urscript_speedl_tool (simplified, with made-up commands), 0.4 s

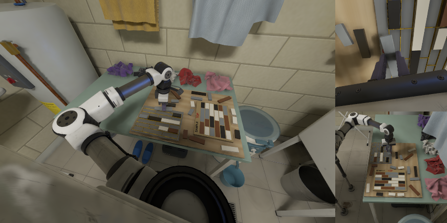R -20 474 445, 0 100 0, -5 0 -100, 22. Base. Camera 1319, 0 76 66, 100 0 0

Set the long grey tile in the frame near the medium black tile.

speedl(in_tool([0.007, 0.026, 0.015, 0.01, 0.00, 0.41]), a=5)
rq_move(255)
set_base([0.000, 0.000, 0.000])
